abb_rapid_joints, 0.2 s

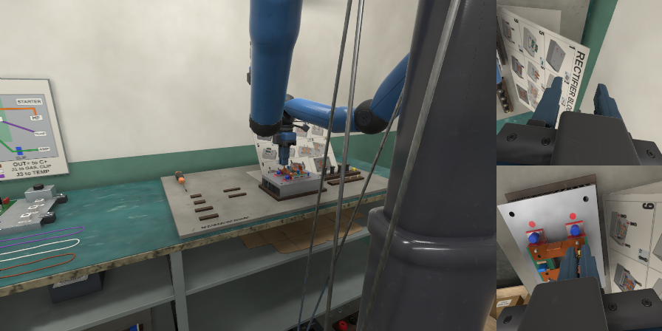R joints -39 31 70 -1 -101 -74, 502 120 126, 2 0 -100, 92 38 1, 8. L joints 0 28 119 0 -114 111, 610 216 369, 54 0 -84, 79 36 51, 46. Torso joints 832. Base. Camera -429 287 386, 96 -3 -28, -3 -100 -1
T_ROB_R: MoveAbsJ [-38.8,30.8,70.5,-0.8,-100.7,-73.9], vmax, fine, tool0;
T_ROB_R: g_MoveTo 7.8;
T_ROB_L: MoveAbsJ [-0.2,27.9,118.5,-0.3,-113.7,111.0], vmax, fine, tool0;
T_ROB_L: g_MoveTo 45.8;
Set_torso [832.2];
Set_base [0.0,0.0,0.0];

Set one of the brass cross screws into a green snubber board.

T_ROB_R: MoveAbsJ [-38.9,30.5,69.9,-0.9,-99.6,-73.8], vmax, fine, tool0;
T_ROB_R: g_MoveTo 0.0;
Set_base [0.0,-0.1,0.0];
